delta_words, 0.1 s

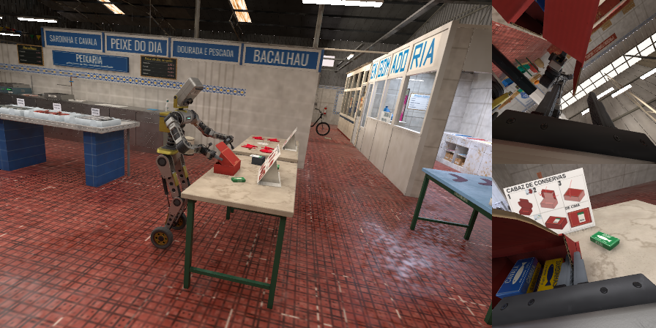R -146 583 2219, 93 31 -18, -19 -2 -98, 3. L -148 493 2478, -20 1 -98, 62 -77 -13, 53. Base. Camera 711, 3 26 96, 99 -10 0

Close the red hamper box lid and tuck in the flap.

R left 1 down 1 tipaway 0 open 2 L left 5 up 2 near 27 tipnear 1 tipleft 1 close 4 B500500500
